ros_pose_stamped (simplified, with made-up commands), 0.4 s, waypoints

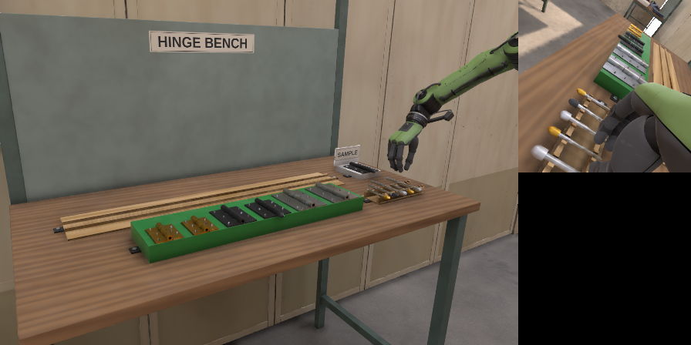R 490 -437 84, -2 5 -100, 66 75 3, 20, tips 15 30 124, 23 64 126, 7 64 125, -10 40 66. Base. Camera 561 861 431, 28 -92 -29, -96 -29 2
pose: {position: {x: 0.4902, y: -0.4374, z: 0.0835}, orientation: {x: -0.353, y: -0.935, z: -0.020, w: 0.016}}
gripper: {position: 0.0195}
thumb: {thumb_x: 0.0153, thumb_y: 0.0296, thumb_z: 0.1242}
index: {index_x: 0.0235, index_y: 0.0640, index_z: 0.1256}
middle: {middle_x: 0.0065, middle_y: 0.0641, middle_z: 0.1250}
ring: {ring_x: -0.0098, ring_y: 0.0401, ring_z: 0.0659}
base: {forward: 0.0000, left: 0.0000, turn_left: 0.000}

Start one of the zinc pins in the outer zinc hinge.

pose: {position: {x: 0.4729, y: -0.4328, z: 0.0326}, orientation: {x: -0.354, y: -0.935, z: 0.004, w: 0.003}}
gripper: {position: 0.0194}
thumb: {thumb_x: 0.0152, thumb_y: 0.0297, thumb_z: 0.1238}
index: {index_x: 0.0242, index_y: 0.0642, index_z: 0.1254}
ring: {ring_x: -0.0098, ring_y: 0.0401, ring_z: 0.0660}
